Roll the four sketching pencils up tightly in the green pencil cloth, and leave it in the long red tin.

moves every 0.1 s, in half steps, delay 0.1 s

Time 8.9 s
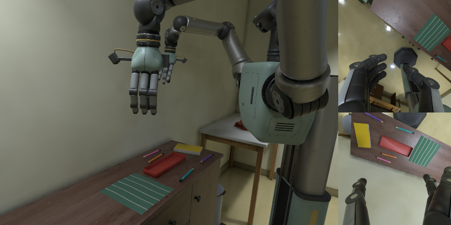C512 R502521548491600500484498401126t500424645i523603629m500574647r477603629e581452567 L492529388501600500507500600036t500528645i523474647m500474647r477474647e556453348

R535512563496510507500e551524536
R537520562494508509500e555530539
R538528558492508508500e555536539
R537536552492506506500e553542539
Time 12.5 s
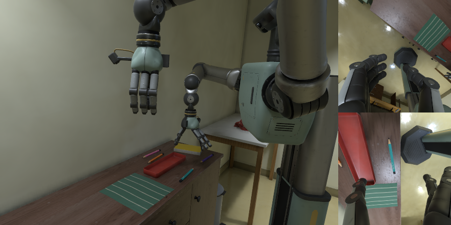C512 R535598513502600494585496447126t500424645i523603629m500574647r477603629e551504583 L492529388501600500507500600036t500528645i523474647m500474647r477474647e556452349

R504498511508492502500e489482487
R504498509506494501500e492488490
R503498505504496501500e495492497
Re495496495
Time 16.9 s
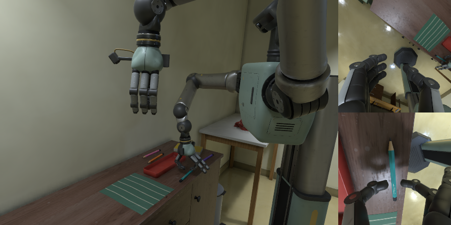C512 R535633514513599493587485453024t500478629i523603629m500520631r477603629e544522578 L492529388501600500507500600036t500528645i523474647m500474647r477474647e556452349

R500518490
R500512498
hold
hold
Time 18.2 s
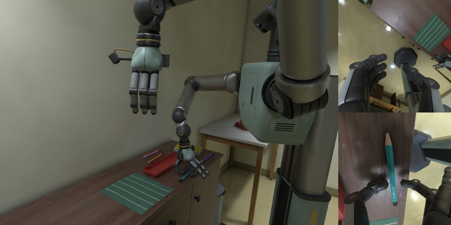C512 R535639512514599492586484452024t500478629i523603629m500520631r477603629e541527575 L492529388501600500507500600036t500528645i523474647m500474647r477474647e556452349

R502510498e495504495
R500510500e495502495
R502496500
hold
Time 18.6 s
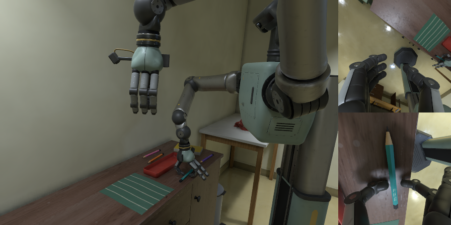C512 R534641512514599492586484452022t500479627i523603629m500520631r477603629e541527574 L492529388501600500507500600036t500528645i523474647m500474647r477474647e556452349

hold
hold
hold
hold
R502500500
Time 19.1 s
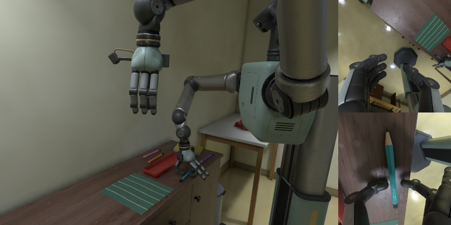C512 R535640512514599492586484452023t500478629i523603629m500520631r477603629e541527574 L492529388501600500507500600036t500528645i523474647m500474647r477474647e556452349

R502502500t500502500m500498500
Rt500506500m500495500
R502500498t500505500
Rt500504500m500495500
Rt500503500m500495500
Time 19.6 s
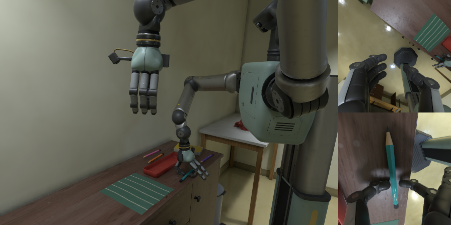C512 R535641512514599492586484452015t500483629i523603629m500515631r477603629e541527574 L492529388501600500507500600036t500528645i523474647m500474647r477474647e556452349

Rt500503500m500495500
Rt500503500m500495500
Rt500499500m500499500
Rt500501499i500498502m500497498r500498502
Rt500502498i500494505m500495497r500494505
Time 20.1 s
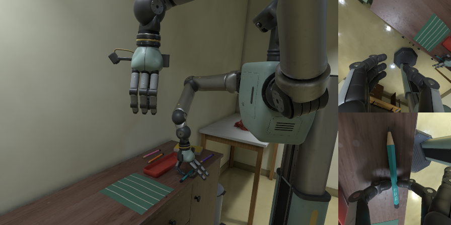C512 R535641512514599492586484452009t500485629i523603629m500511631r477603629e541527574 L492529388501600500507500600036t500528645i523474647m500474647r477474647e556452349

Ri500494505r500494505
Rt500503499i500494505m500495498r500494505
Ri500494505r500494505
Ri500494505r500494505
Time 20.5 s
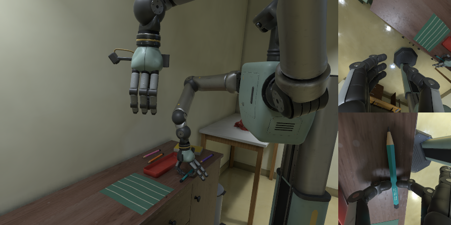C512 R535641512514599492586484452007t500485628i523597634m500510630r477597634e541527574 L492529388501600500507500600036t500528645i523474647m500474647r477474647e556452349

Ri500497502r500497502
R502498500i500500499r500500499
R502484500
R500464500
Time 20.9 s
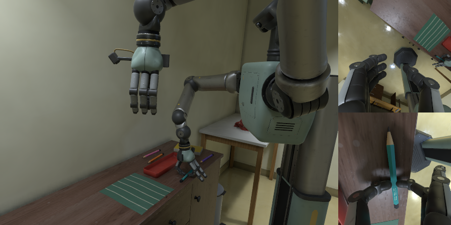C512 R535641512514599492586484452007t500485628i523590639m500510630r477590639e541527574 L492529388501600500507500600036t500528645i523474647m500474647r477474647e556452349

R498436498t500504498i500504497m500494497r500504497
R492420490i500503498r500503498
R469434466498502498500t500505498i500502499m500493496r500502499
R442460439497504495500i500501500r500501500
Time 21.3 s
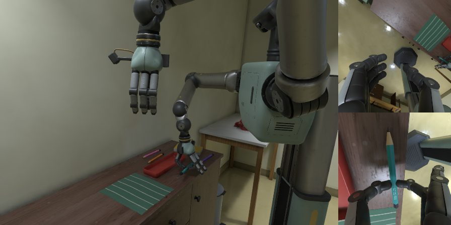C512 R534629511514599492586484452007t500485629i523590640m500510630r477590640e542520576 L492529388501600500507500600036t500528645i523474647m500474647r477474647e556452349

R420482418495506493500
R411494406496506491500
R408500401496506491500i500499501r500499501e429508398
R409500403495506493500e440506396
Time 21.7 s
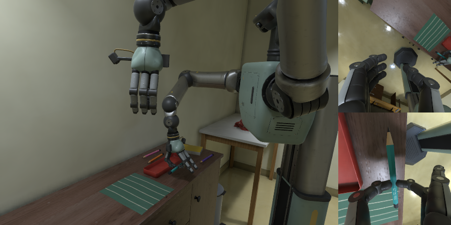C512 R515623492519597488583477449006t500486629i523589640m500510630r477589640e526519557 L491529388501600500507500600036t500528645i523474647m500474647r477474647e556452349

R408498401495506495500e449512392
R415500407495506495500e459516392
R426512419495504495500e470518397
R440526439495504497500e477522411
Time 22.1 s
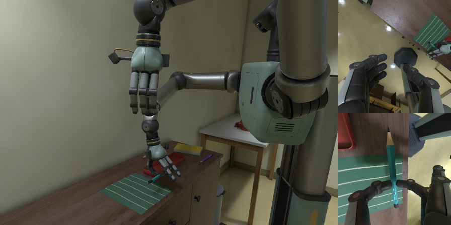C512 R495623471524596484579471446006t500486629i523589640m500510630r477589640e516522533 L492529388501600500507500600036t500528645i523474647m500474647r477474647e556452349

R467546466e488532438
R488556489e498538465
R502538502500500502500
hold
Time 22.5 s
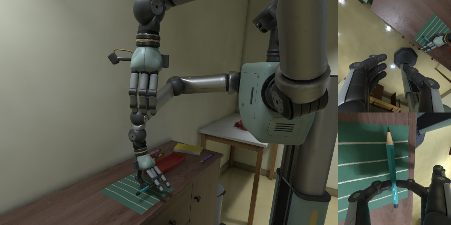C512 R489634464526595482578469445006t500486629i523589640m500510630r477589640e515528524 L492529388501600500507500600036t500528645i523474647m500474647r477474647e556452349

hold
hold
R502498500
hold
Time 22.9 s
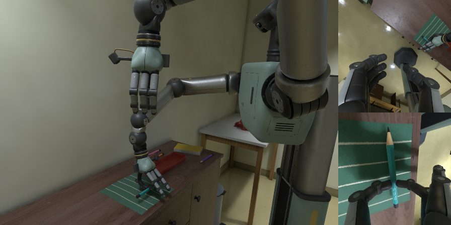C512 R489634465525595482578469446006t500486629i523589640m500510630r477589640e515528525 L492529388501600500507500600036t500528645i523474647m500474647r477474647e556452349

R502500500
R502506502
R500510502
R500510500500498500500
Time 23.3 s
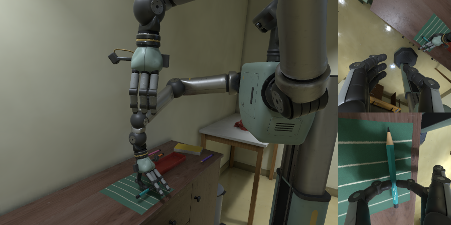C512 R489635465525595482578469446006t500486629i523589640m500510630r477589640e515529524 L492529388501600500507500600036t500528645i523474647m500474647r477474647e556452349

R500508500
R502508500
R502510502
R502510502
